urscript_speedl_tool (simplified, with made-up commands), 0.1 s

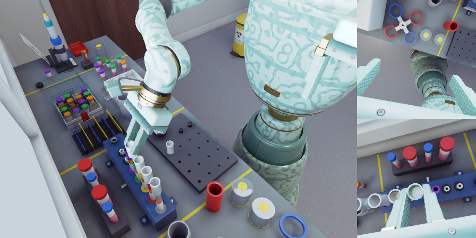R -127 454 349, -44 84 -31, -58 0 82, 21. L 223 247 237, 0 100 0, -64 0 77, 110. Base. Camera 657, -3 73 69, 100 4 0

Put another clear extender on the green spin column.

right: speedl(in_tool([-0.021, 0.000, 0.031, -0.04, 0.00, -0.02]), a=5)
right: rq_move(215)
left: speedl(in_tool([0.000, 0.000, 0.000, 0.00, 0.00, 0.00]), a=5)
left: rq_move(0)
set_base([0.000, 0.000, 0.00])
